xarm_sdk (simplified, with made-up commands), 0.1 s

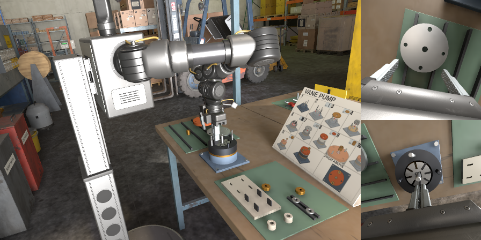R 368 -214 111, 0 -1 -100, -11 -99 1, 3. L 525 44 40, -2 -24 -97, -100 10 0, 110. Base. Camera -148 -1005 575, 39 85 -37, 89 -45 -11
right.set_servo_cartesian([368.5, -213.6, 111.3, 179.7, -0.2, -6.0])
right.set_gripper_position(21)
left.set_servo_cartesian([525.5, 44.2, 40.3, -180.0, -14.1, -95.5])
left.set_gripper_position(850)
base.move(0.0, 0.0, 0.0)

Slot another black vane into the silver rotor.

right.set_servo_cartesian([368.6, -213.6, 107.1, 179.7, -0.2, -6.1])
right.set_gripper_position(0)
left.set_servo_cartesian([525.4, 44.1, 40.4, -180.0, -14.1, -95.5])
base.move(0.1, 0.0, 0.0)
